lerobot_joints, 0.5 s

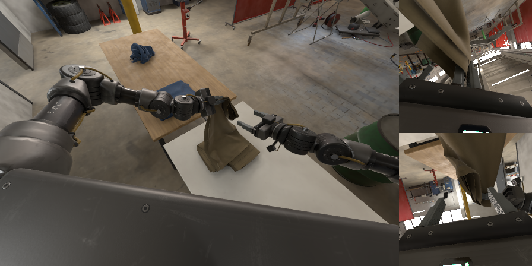R joints 56 59 -88 129 2 -31 67, 513 -155 315, 67 63 -38, -68 73 0, 91. L joints 79 28 -110 111 11 -38 44, 587 -26 339, 65 -69 -32, 71 40 58, 6. Torso joints 917. Base. Head 8 58. Camera 119 9 778, 53 7 -85, 14 -99 0
{"right_j1.pos": 56.5, "right_j2.pos": 58.7, "right_j3.pos": -88.2, "right_j4.pos": 129.2, "right_j5.pos": 1.6, "right_j6.pos": -31.0, "right_j7.pos": 67.3, "right_grip.pos": 82, "left_j1.pos": 79.1, "left_j2.pos": 27.5, "left_j3.pos": -110.3, "left_j4.pos": 110.9, "left_j5.pos": 10.8, "left_j6.pos": -37.9, "left_j7.pos": 43.6, "left_grip.pos": 6, "t1.pos": 917.0, "forward.pos": 0.0, "left.pos": 0.0, "turn_left.pos": 0.0, "pan.pos": 7.9, "tilt.pos": 57.9}

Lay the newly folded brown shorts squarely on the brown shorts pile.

{"right_j1.pos": 57.2, "right_j2.pos": 54.6, "right_j3.pos": -88.4, "right_j4.pos": 126.5, "right_j5.pos": -0.8, "right_j6.pos": -33.3, "right_j7.pos": 68.7, "right_grip.pos": 77, "left_j1.pos": 79.1, "left_j2.pos": 27.6, "left_j3.pos": -110.4, "left_j4.pos": 111.0, "left_j5.pos": 10.9, "left_j6.pos": -37.8, "left_j7.pos": 43.4, "left_grip.pos": 5, "t1.pos": 917.0, "forward.pos": -0.1, "left.pos": 0.0, "turn_left.pos": 0.0, "pan.pos": 7.9, "tilt.pos": 57.9}
